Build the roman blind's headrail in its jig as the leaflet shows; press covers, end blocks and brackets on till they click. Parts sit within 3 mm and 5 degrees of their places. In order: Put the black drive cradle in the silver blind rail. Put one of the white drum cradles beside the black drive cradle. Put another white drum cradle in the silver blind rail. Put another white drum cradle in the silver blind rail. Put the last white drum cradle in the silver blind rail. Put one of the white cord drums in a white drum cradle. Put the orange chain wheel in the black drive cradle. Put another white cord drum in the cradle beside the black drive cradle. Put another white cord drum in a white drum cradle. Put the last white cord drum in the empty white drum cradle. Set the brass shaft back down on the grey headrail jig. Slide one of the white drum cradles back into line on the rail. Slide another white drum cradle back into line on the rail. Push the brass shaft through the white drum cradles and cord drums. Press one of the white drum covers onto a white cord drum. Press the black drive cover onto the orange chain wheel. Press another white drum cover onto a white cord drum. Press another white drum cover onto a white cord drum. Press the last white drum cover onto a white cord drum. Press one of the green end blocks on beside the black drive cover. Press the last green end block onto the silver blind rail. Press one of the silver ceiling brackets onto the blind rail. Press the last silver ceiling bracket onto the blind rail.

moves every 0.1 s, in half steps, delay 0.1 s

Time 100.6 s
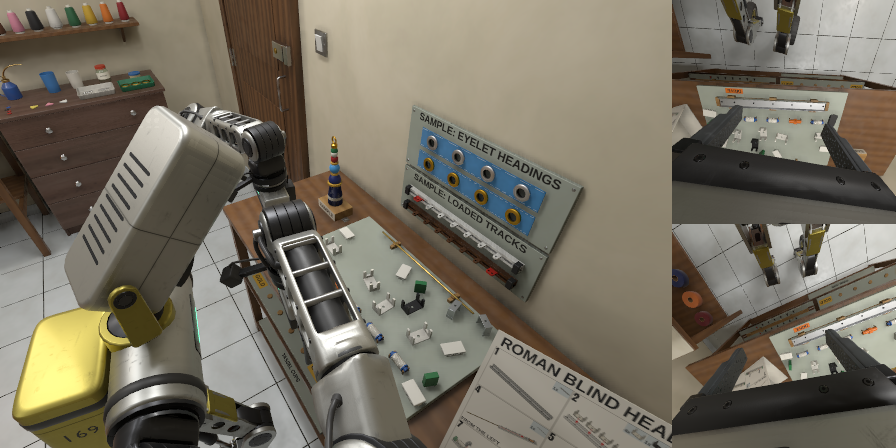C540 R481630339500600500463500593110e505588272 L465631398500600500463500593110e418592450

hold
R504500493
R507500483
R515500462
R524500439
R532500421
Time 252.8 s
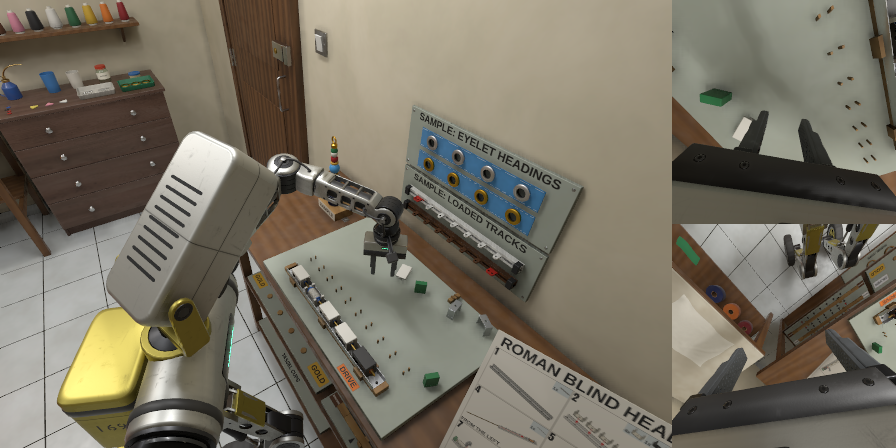C540 R499640266500600500489500599110e465618211 L530694430500600500402500521043e462628456

L574504556500542500500e552500468
L561508546502536499500
L542516533502524499500
L521524516502512499500
L508522507
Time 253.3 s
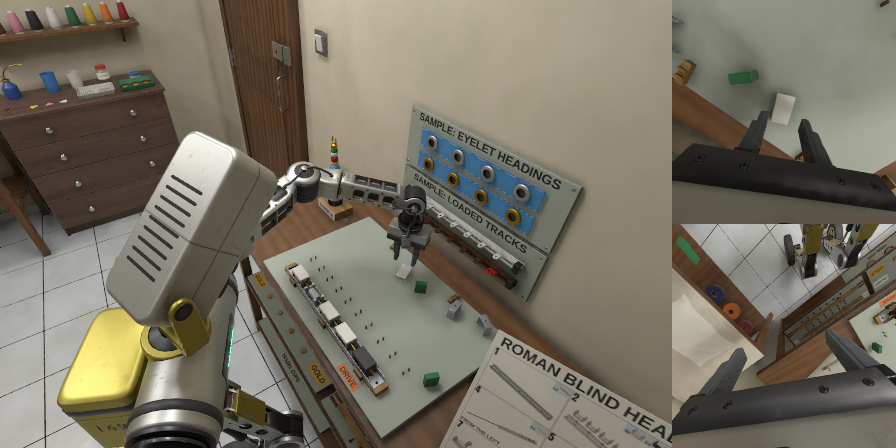C540 R499640266500600500489500599110e465618211 L546697443500600500413500550043e475630448

hold
L500502500500502500500
hold
hold
L499510498
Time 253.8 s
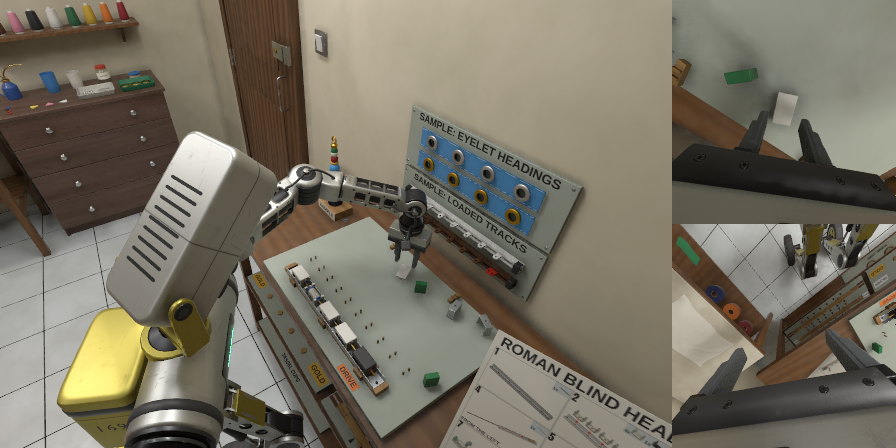C540 R499640266500600500489500599110e465618211 L547699443500600500414500552043e476631448

L499522498
L500536500
L500544500
L500538500
L500526500
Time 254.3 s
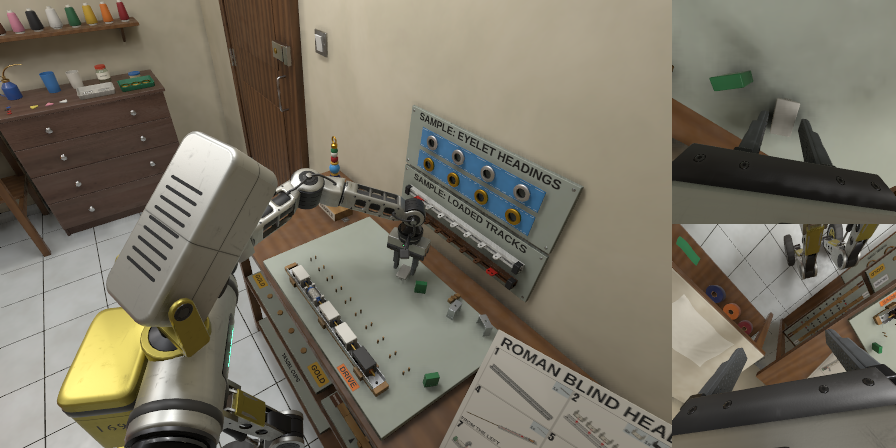C540 R499640266500600500489500599110e465618211 L547707443500600500414500552043e477634447

L500512500
hold
L500500500
L500500500500500500480
hold
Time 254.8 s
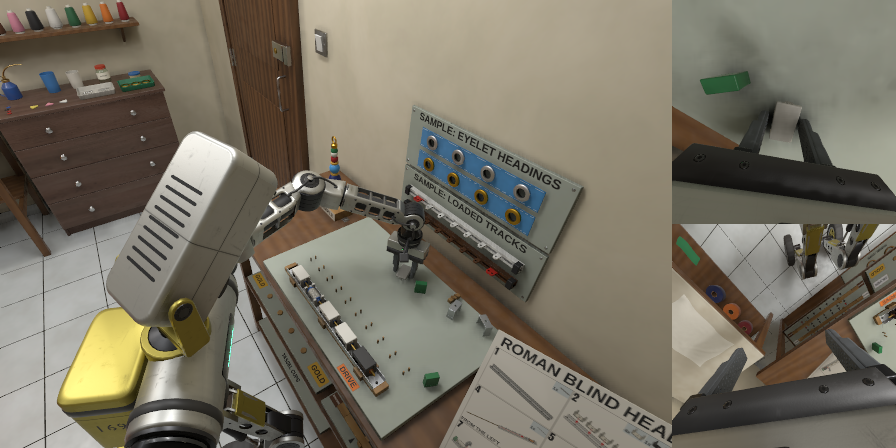C540 R499640266500600500489500599110e465618211 L547710443500600500414500552040e477636447

hold
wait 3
L500488500
L500470500
L499448498500498500500
L492434496500496500500
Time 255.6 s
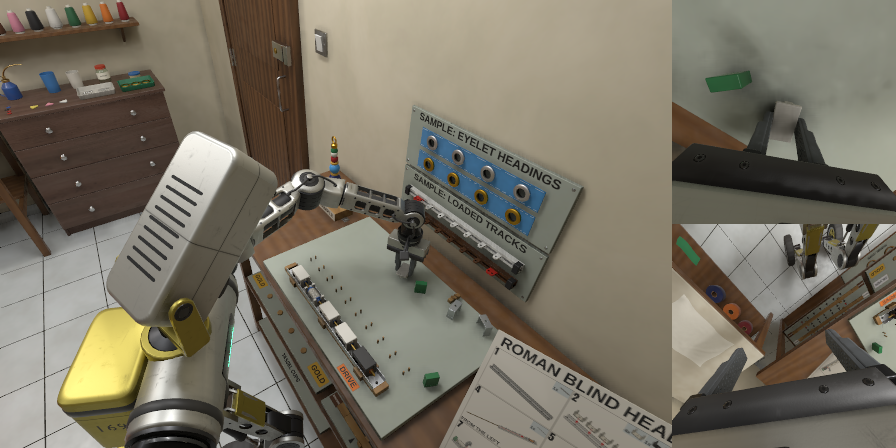C540 R499640266500600500489500599110e465618211 L547707443500600500414500552031e477635447

L471440490500488500500
L449458482500476500500
L429480473500466500500e438480535
L414494467498460501500
L407500465498456501500
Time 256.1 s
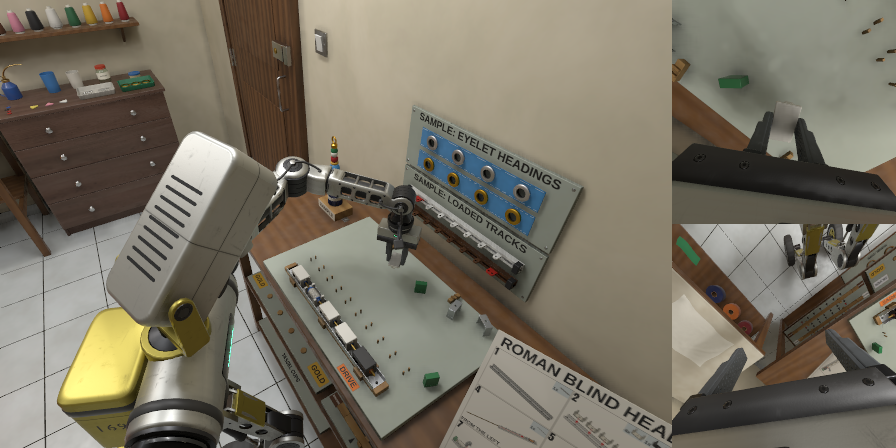C540 R499640266500600500489500599110e465618211 L536694439501600501407500536031e466628454

L404502464498456501500
L404502464498456501500
L404502464498454501500
L404502464498454501500
L406500463500454503500
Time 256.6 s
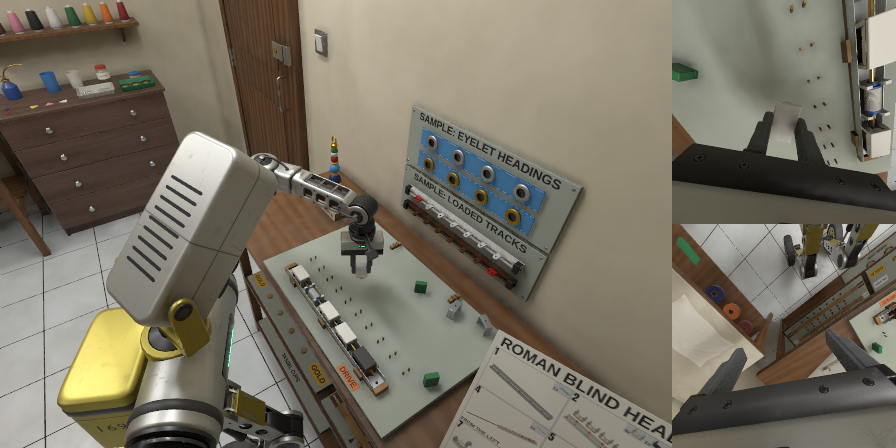C540 R499640266500600500489500599110e465618211 L510694429501600500400501495031e446631462

L406500463500454503500
L407500465498456501500
L419502470498462501500
L437506476500470503500
L462516485500482503500
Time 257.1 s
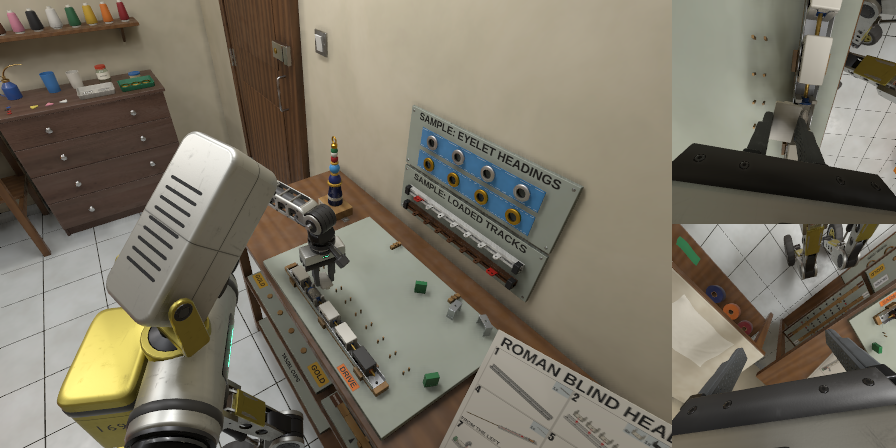C540 R499640266500600500489500599110e465618211 L485694420501600500411500455031e428638464

L481522492500492500500
L493516498
hold
hold
hold
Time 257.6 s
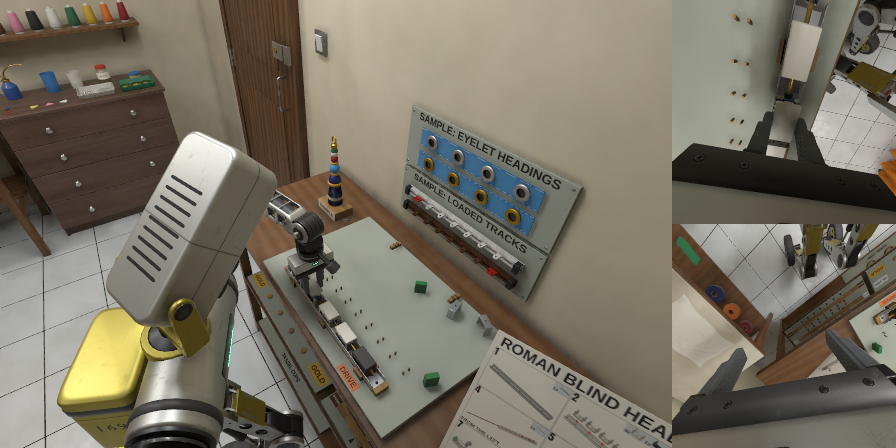C540 R499640266500600500489500599110e465618211 L479697418500600500415500448031e424640464

L503506497
L503514495501498502500
L502516496
L502516499500500500500
hold
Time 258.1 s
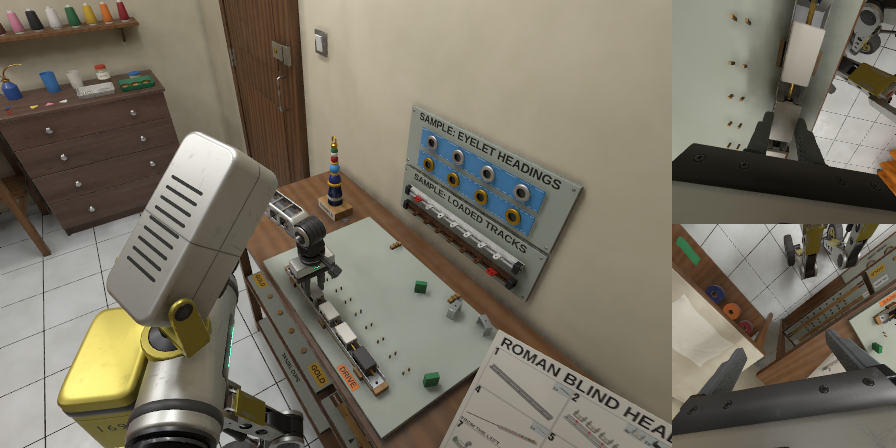C540 R499640266500600500489500599110e465618211 L480700417499600500415500447031e426639464

hold
hold
L500512500
L500518500
L498526501
L498532501
